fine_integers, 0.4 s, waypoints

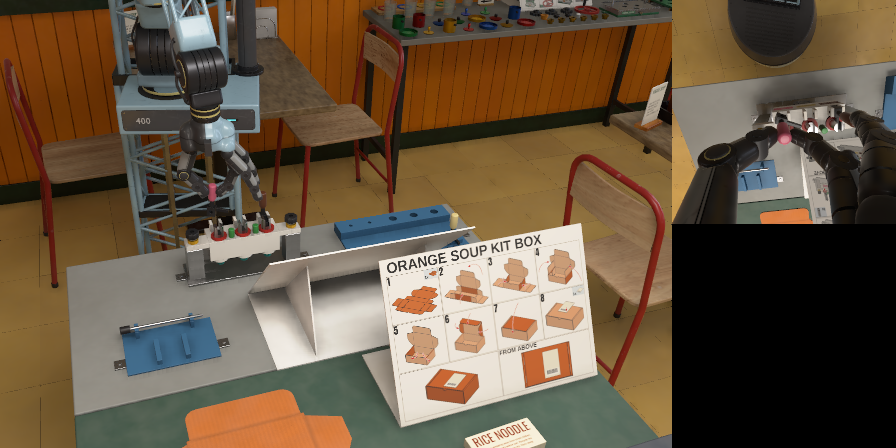R 486 129 1005, -7 1 -100, -8 100 1, 11, tips 0 -19 175, 30 95 176, 0 16 177, -30 95 176. Base. Camera 1815 248 1786, -83 10 -55, 9 99 3
48564,12943,100509,1181,-30687,-141,1146,0,-1905,17464,3034,9469,17621,0,1571,17748,-3034,9516,17609,0,0,0

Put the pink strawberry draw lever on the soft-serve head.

48668,12834,100683,-3241,-30871,-444,8,0,-1032,17182,3034,9437,17635,0,70,17178,-3034,9530,17600,8,5,0
